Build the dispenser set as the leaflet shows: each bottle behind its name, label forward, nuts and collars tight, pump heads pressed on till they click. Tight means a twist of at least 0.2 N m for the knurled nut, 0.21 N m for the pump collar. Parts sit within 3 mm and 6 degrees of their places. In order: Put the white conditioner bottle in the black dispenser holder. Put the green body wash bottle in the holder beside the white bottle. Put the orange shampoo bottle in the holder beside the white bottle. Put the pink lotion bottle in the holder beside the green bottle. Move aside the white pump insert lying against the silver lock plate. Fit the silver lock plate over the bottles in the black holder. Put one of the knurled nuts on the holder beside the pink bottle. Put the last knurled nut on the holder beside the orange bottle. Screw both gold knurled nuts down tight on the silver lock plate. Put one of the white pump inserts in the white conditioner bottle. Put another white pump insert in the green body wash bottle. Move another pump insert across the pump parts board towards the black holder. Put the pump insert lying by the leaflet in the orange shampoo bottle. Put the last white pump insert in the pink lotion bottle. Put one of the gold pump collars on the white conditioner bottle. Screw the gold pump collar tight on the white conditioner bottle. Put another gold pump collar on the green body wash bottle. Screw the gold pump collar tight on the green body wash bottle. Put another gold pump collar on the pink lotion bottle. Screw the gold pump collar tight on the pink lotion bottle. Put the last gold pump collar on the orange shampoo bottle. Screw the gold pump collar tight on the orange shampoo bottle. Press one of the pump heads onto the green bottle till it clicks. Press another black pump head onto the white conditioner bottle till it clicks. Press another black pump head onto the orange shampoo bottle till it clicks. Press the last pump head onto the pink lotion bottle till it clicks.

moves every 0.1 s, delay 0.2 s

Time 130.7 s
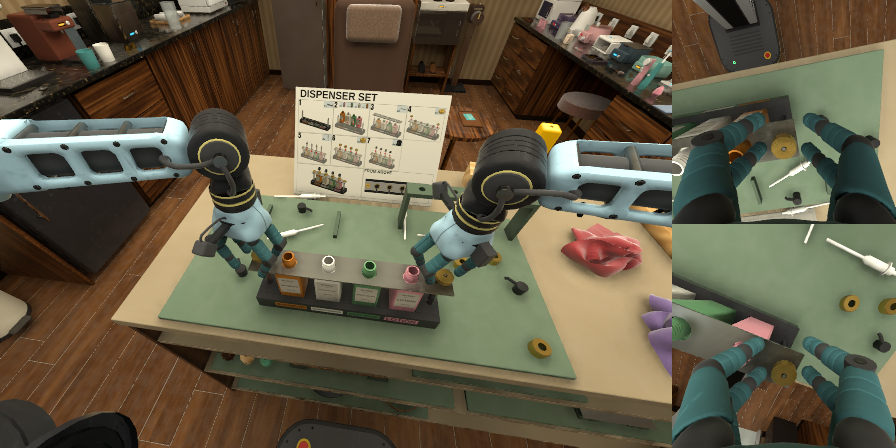C548 R545602312498600508595500530039t519472631i519527631m481528631r481472631e609534266 L462601315497600492405500530039t519527631i519473631m481473631r481528631e394539289

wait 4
R501499498
hold
hold
hold
R500500499501501500500t500505500i500494500m500494500r500505500 L499499497t500493500i500506500m500506500r500494500
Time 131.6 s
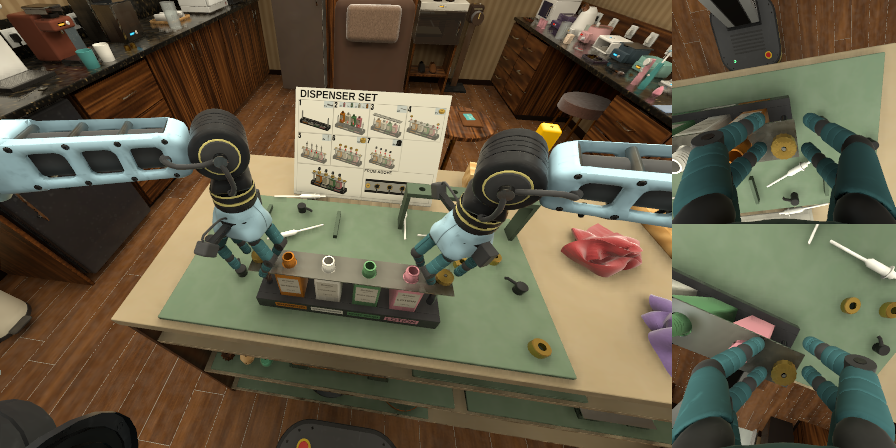C548 R545601312498600508595500530038t519472631i519527631m481528631r481472631e609534266 L462601315497600491405500530038t519527631i519473631m481473631r481528631e394539289

R501500499501504500500t500512500i500488500m500488500r500512500 L499499496501503500500t500487500i500512500m500512500r500488500
R502500500500513500500i500488500m500488500 L498499497501510500500i500512500m500512500r500488500
R504500500500526500500t500501500i500497500m500497500r500502500 L497500499500519500500i500505500m500505500r500495500
R506500499500542500500t500504498i500490496m500490496r500510496 L496500501500530500500t500499499r500498499
R508500498500554500500t500511496i500482492m500480492r500520492 L495500502500539500500t500496498i500506498m500509497r500492497
R509499497500561500500t500516493i500476488m500474487r500526488e496491500 L495499503500544500500t500491496i500513494m500516493r500484494
